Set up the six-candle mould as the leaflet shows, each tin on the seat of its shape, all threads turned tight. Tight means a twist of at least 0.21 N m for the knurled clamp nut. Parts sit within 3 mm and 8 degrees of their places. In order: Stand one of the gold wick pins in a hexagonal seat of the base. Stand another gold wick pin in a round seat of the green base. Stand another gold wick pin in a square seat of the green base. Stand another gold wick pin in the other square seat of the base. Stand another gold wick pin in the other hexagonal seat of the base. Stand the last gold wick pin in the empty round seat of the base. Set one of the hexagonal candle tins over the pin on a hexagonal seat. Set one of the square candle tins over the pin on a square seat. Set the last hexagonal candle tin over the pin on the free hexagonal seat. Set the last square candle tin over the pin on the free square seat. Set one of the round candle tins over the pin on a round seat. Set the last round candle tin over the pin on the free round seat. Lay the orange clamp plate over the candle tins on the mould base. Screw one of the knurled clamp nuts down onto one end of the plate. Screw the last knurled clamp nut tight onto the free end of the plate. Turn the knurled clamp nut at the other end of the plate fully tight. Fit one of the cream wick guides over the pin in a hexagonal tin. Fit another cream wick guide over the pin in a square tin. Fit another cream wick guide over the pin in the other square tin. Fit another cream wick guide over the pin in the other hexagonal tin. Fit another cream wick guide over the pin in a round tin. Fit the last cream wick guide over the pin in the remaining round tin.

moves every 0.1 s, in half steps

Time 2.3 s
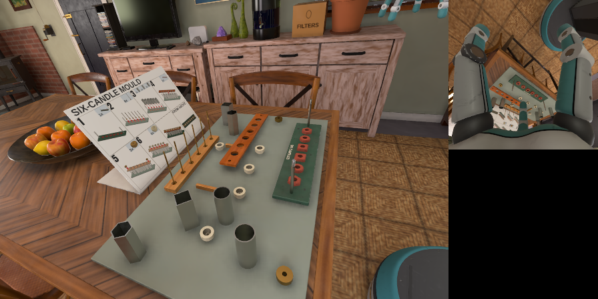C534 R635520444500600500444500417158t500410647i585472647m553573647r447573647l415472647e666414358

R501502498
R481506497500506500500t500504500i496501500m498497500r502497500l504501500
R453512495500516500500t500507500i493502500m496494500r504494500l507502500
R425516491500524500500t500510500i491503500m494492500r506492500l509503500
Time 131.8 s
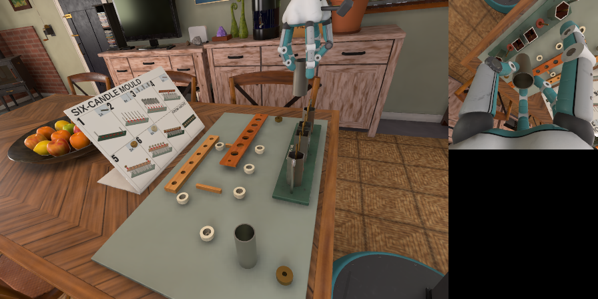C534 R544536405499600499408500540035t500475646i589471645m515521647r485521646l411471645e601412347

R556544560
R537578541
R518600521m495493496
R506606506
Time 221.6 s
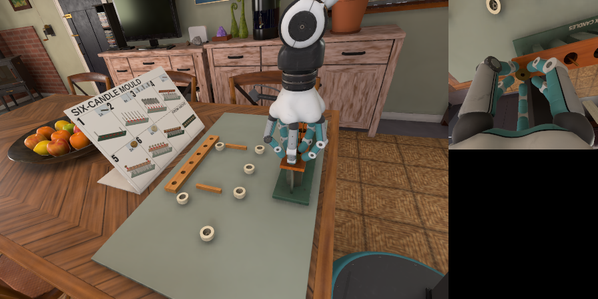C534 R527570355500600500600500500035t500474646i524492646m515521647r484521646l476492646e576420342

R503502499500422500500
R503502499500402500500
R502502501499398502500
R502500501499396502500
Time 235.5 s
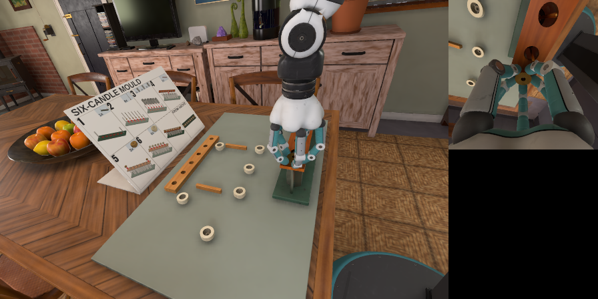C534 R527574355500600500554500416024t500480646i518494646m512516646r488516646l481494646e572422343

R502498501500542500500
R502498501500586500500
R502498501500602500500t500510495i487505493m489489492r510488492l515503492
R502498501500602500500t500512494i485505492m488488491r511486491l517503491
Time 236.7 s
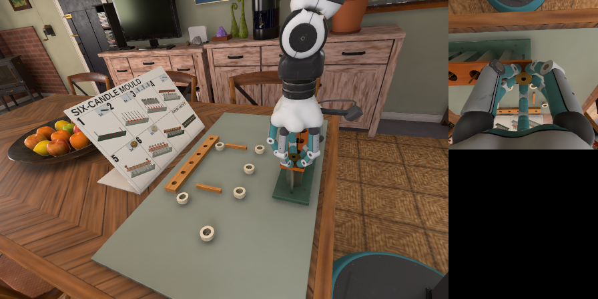C534 R527574355500600500402500482024t500480646i519494646m513516646r489517646l482494646e572422343

R501498503500604500500
R501498503499604502500
R501498503499602502500
R501498503500602500500
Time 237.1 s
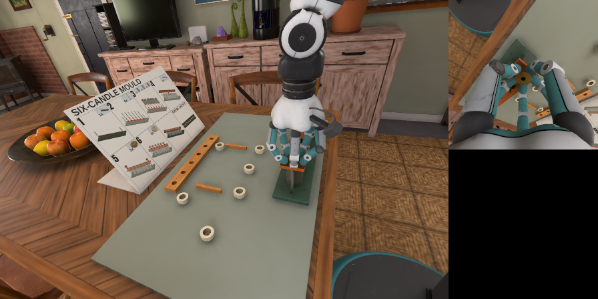C534 R527574355500600499423500563024t500480646i519494646m513516646r488516646l481493646e572422343

R501498503500604500500
R501498503502604501500
R501498503502602501500
R501498503500602500500m487489491r511487491
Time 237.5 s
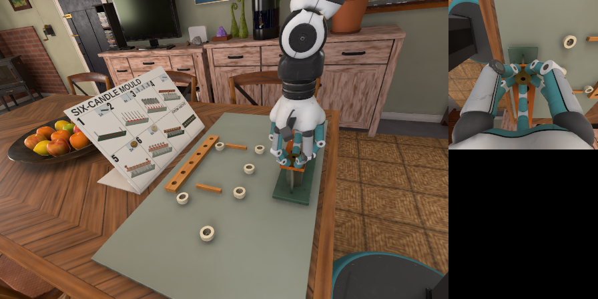C534 R527574355500600500489500599024t500480646i518493646m512516646r488516646l481493646e572422343

R503498504500604500500
R503498504500604500500
R503498504500602500500
R503498504500602500500
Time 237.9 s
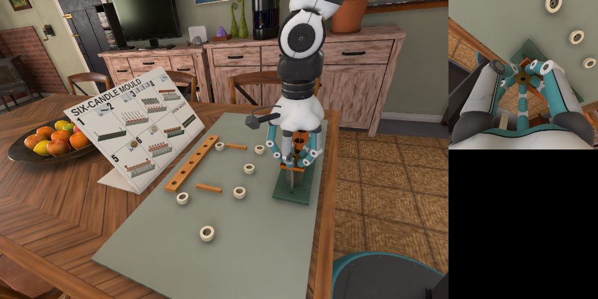C534 R527574355500600499562500579024t500480646i518494646m512516646r487516646l481493646e572422343

R504498502500602500500
R504498502502604501500
R504498502502604501500t500513493i485505492m489488492l518505490
R502498501500584500500t500507496i492503496m494493496r507493495l510503495
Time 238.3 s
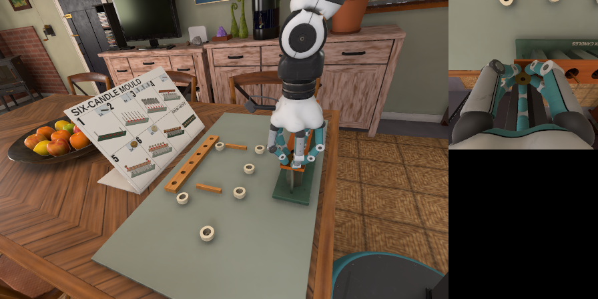C534 R527574355500600500599500513024t500480646i518494646m511516646r487516646l481493646e572422343

R502496501500542500500t500501500i499500500m499499500r501499500l501500500
R504494502t500499500i501500500m500500499r499500500l500499500
R504492502500500500500t500499500m500500499l500499499
R502490501t500499499i501500499m500500499r500500499l500499499
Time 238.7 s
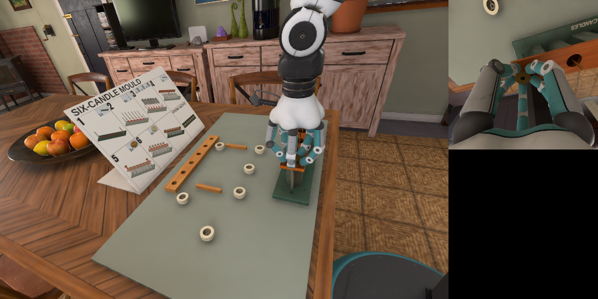C534 R527573355500600500600500494028t500478647i519493646m513517646r486518647l478492647e573421343

R502486501500500500500m500501499l500500499
R502486501t500496500i503499500m502503500r499503499l497499500
Rl497499500
Ri503499501
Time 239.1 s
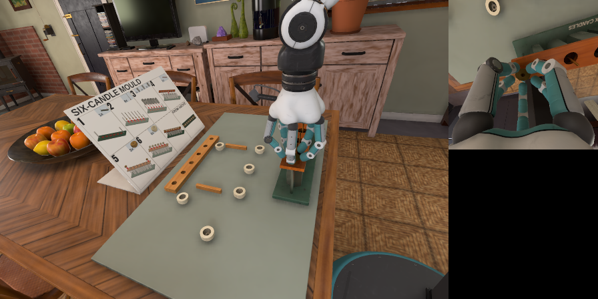C534 R527571355500600500600500494033t500475646i521493646m514519646r485519646l477492647e575420343

Ri503499500l499500500
Ri502499500
Ri502500500m501501500
hold
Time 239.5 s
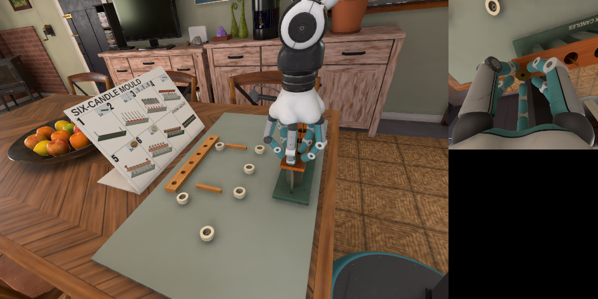C534 R527571355500600500600500494035t500474647i524492646m515521646r484521646l476491647e575420343

R504502500
hold
R503502499
hold
hold
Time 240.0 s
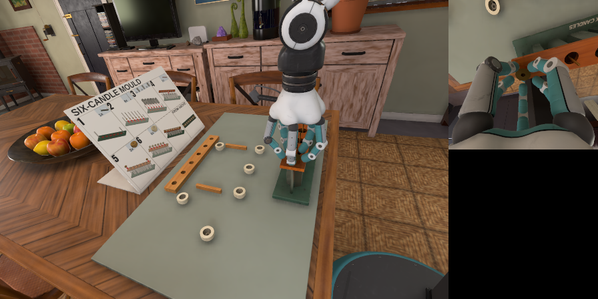C534 R527571355500600500600500494036t500474647i525492646m515521646r484521646l476491647e575420343

R502502501500458500500
R502502501500414500500
R504500502500398500500
R504500500500398500500
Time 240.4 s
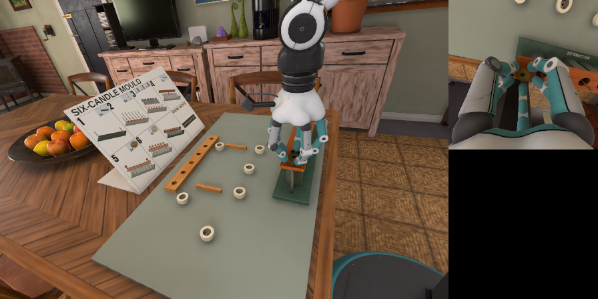C534 R527571355500600500585500552036t500474647i525492646m515521646r484521646l476492647e575420343

R503502499499398502500
R502502501499398502500
R504502502500398500500
R502500501500396500500
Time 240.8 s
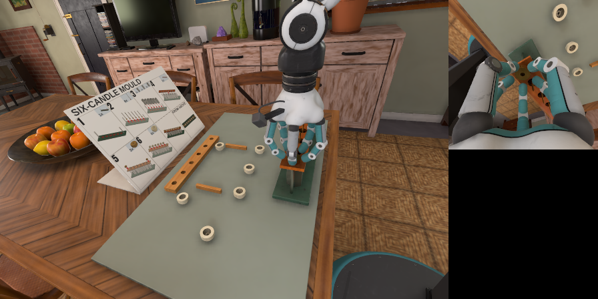C534 R527571355500600500525500597036t500474647i525492646m515521646r484521646l476492647e575420343

R503500499500396500500
R503500499500398500500
R502502501500398500500
R502502501500398500500
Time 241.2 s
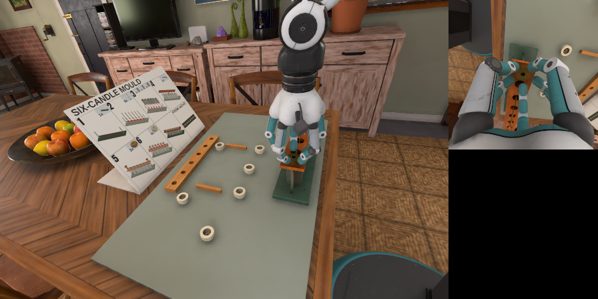C534 R527571355500600500450500587036t500474647i525492646m515521646r484521646l476492647e575420342

R502502501500398500500
R502500501499396502500
R502500501499396502500
R504502500500398500500
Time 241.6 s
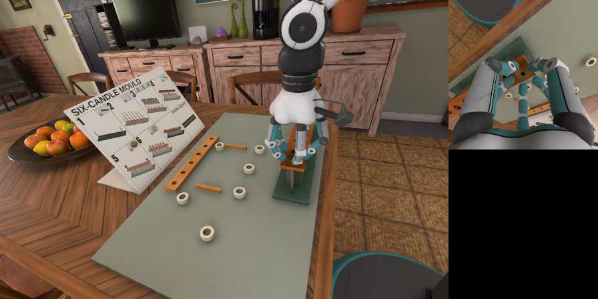C534 R527571355500600500404500527036t500474647i525492646m515521646r484521646l476492647e575420343

R504502500500398500500
R502502501500398500500
R502500501500398500500
R503500499500396500500
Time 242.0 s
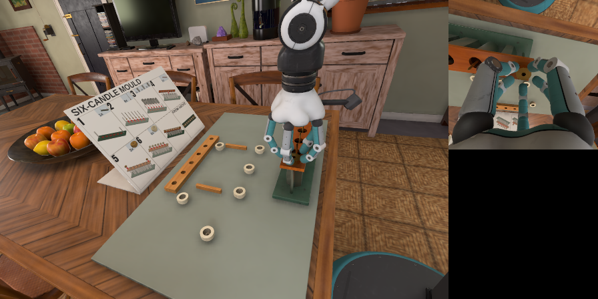C534 R527571355500600499412500452036t500474647i525492646m515521646r484521646l476492647e575420343

R503502499502396501500
R504502502502398501500
R504500502500398500500
R502500501500398500500
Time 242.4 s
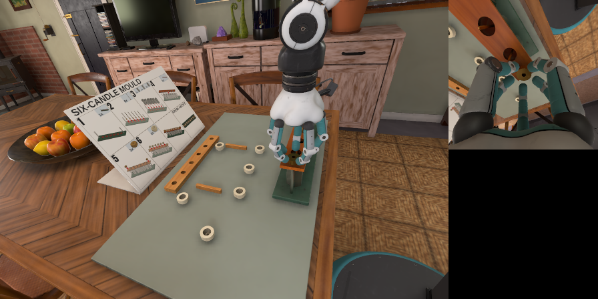C534 R527571355500600500462500408036t500474647i525492646m515521646r484521646l476492647e575420343

R502502501500398500500
R503502499500398500500
R503504499500396500500
R503510499499416502500
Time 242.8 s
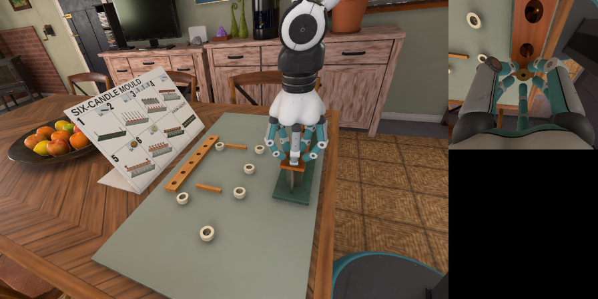C534 R527571355500600500545500411036t500474647i525492646m515521646r484521646l476492647e575420342

R502520501499458502500
R504522502500488500500t500503500i498500500m499498500r502498500l503501500
Rt500505500i496501500m498496500r503497500l505502500
Rt500505500r503497500
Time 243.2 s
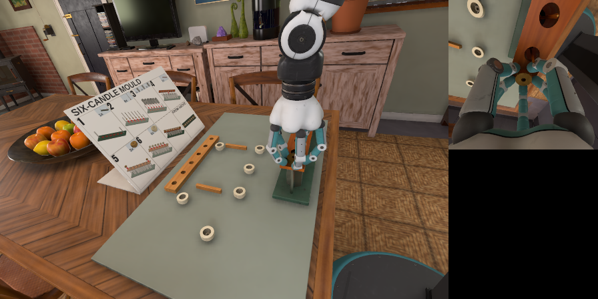C534 R527575355500600500554500416032t500477647i523493646m515520646r486519646l478492647e572422343

Rt500505500i496501500m497496500r503496500l505502500
Rt500504500i496501500m497497500r500500499l505502500
Rt500500499m499500500r500501500l500501500
Rt500503499i499500499m498498499r502497499l504502498
Rt500508496i492502496m494492495r507490495l511504494
Rt500511495i488504494m491488493r510487493l515505492
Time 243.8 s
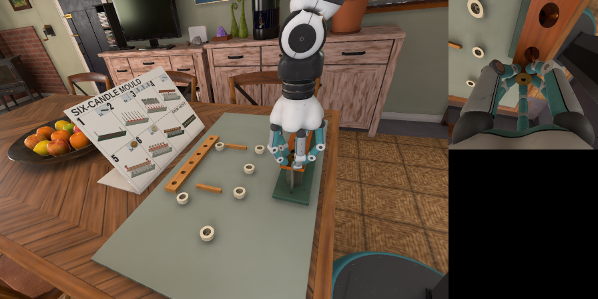C534 R527574355500600500554500416027t500480647i520494646m513518647r486518647l480494647e572422343

Rr509488493
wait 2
R503502499500544500500t500511494i487504493m490488492r510487492l516505491
R503502499500588500500t500514492i483505490m488484489r512484489l520507488
R502502501500602500500t500516491i481506488m486483487r513483488l522507487
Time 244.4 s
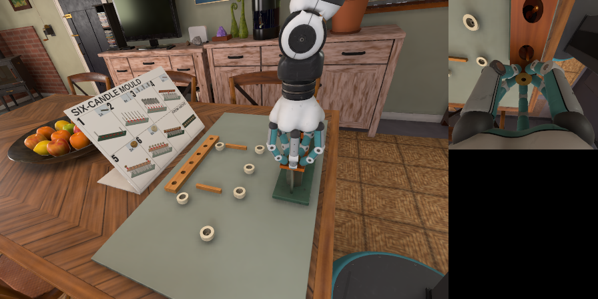C534 R527575355500600500525500403024t500481646i519494646m513516646r488517646l482494647e572422343

R502502501500602500500t500518490i478508485m484480484r515480485l525508484
R503500499500604500500t500520489i475508483m482478482r516477483l527508482
R502500501500604500500l527507482
R502502501500604500500t500520488
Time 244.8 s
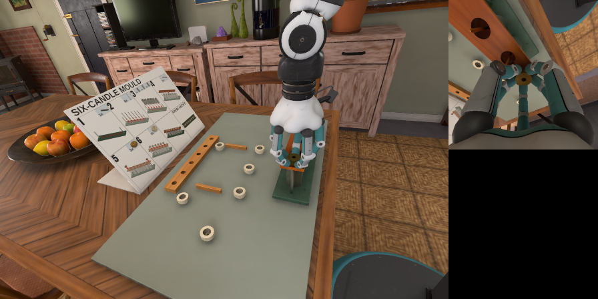C534 R527575355500600500450500413024t500482646i518494646m513516646r488517646l482494646e572422343

R502500501500604500500m481479482
R502500501500604500500
R500502500499604502500
R500500500499604502500
